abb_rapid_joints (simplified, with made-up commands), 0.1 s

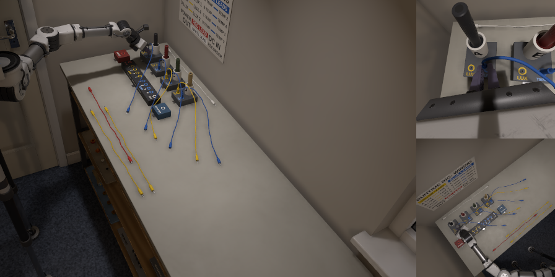R joints -60 89 96 59 -80 -45 -19, 944 379 923, 62 17 -77, 27 -96 0, 10. Torso joints 665. Base. Camera 228 -1294 2047, 42 59 -69, 86 -49 10
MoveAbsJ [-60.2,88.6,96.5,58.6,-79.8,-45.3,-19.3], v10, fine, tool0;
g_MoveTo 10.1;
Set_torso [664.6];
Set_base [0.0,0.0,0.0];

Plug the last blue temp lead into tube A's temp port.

MoveAbsJ [-60.0,88.2,96.5,58.2,-79.6,-45.1,-19.2], v30, fine, tool0;
g_MoveTo 0.0;
